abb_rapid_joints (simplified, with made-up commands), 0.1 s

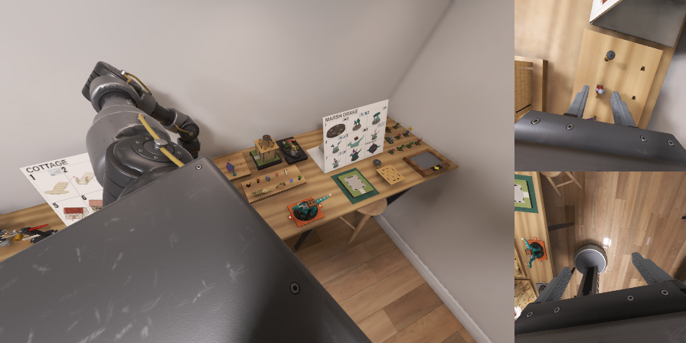R joints 131 33 -122 104 -75 30 156, 513 -280 449, 0 0 -100, 0 -100 0, 110. L joints 55 90 -110 97 -50 -9 78, 160 648 64, -23 8 -97, 31 95 0, 40. Torso joints 922. Base. Head 50 53. Camera 98 58 760, 39 47 -80, 77 -64 0
T_ROB_R: MoveAbsJ [130.6,33.0,-121.7,104.1,-74.8,30.4,155.7], v10, fine, tool0;
T_ROB_R: g_MoveTo 110.0;
T_ROB_L: MoveAbsJ [55.5,89.8,-109.6,97.2,-49.8,-9.1,78.1], v10, fine, tool0;
T_ROB_L: g_MoveTo 40.4;
Set_torso [922.0];
Set_base [0.0,0.0,0.0];
Set_head [50.4,52.7];

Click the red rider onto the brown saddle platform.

T_ROB_L: MoveAbsJ [53.2,88.0,-111.1,95.5,-45.8,-9.2,78.2], v150, fine, tool0;
Set_base [-0.1,0.0,0.0];
